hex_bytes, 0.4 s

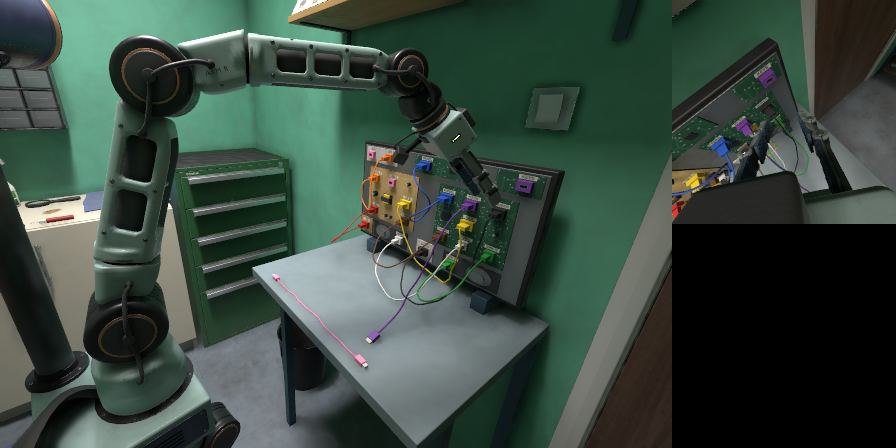R 294 157 591, 68 71 16, 16 6 -98, 49. Base. Camera 488, 1 37 93, 100 -2 0

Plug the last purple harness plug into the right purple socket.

6769117D25C87ECACDA4F800800800
